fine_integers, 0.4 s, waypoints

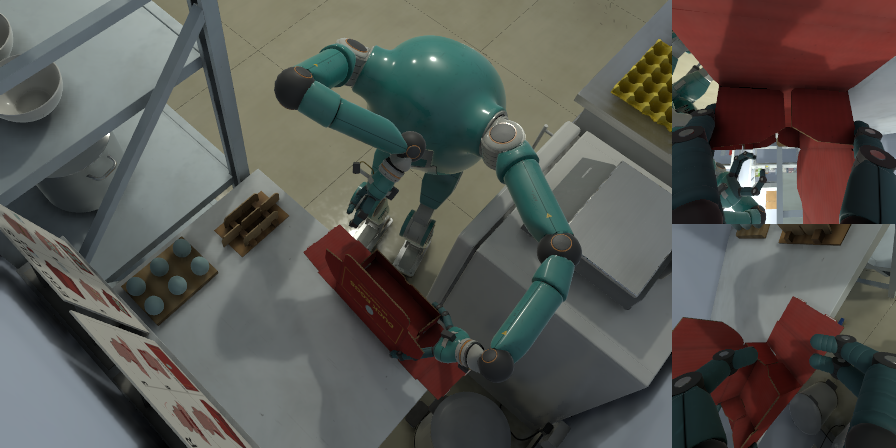R 457 8 105, 72 -21 -67, -69 -33 -64, 52, tips 0 -35 132, 12 34 133, -12 34 133. L 593 282 42, -12 -73 -67, 98 -21 6, 126, tips 0 82 142, 12 -74 146, -12 -79 144. Base. Camera 1053 287 1376, -40 -21 -89, -53 84 4
45667,823,10545,-20714,16062,-10877,5229,0,-3538,13203,1152,3403,13344,-1152,3399,13330,59325,28173,4192,19293,15175,-8068,12610,0,8240,14160,1152,-7411,14625,-1151,-7869,14405,0,0,0

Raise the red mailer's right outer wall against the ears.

43839,-1336,6290,-14797,19730,-9154,5332,0,-3545,13200,1152,3414,13274,-1152,3395,13372,59351,28214,3882,19154,15280,-8016,12398,0,5440,15060,1151,-5373,15216,-1151,-5769,15105,14,-4,0
